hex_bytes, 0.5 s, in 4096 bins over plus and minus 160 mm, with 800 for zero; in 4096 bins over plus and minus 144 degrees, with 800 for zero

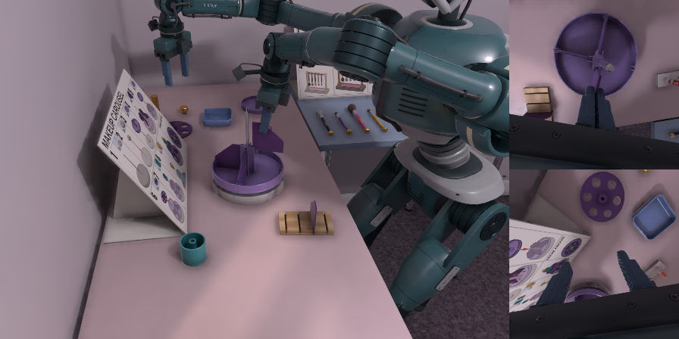R -227 465 1170, 0 100 2, 50 -2 87, 66. L 23 506 938, -16 99 5, 25 -1 97, 2. Base. Camera 1441, 0 56 83, 100 0 0

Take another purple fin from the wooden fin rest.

8008008008008008006647B67FFA8F80380D802FFF800800800
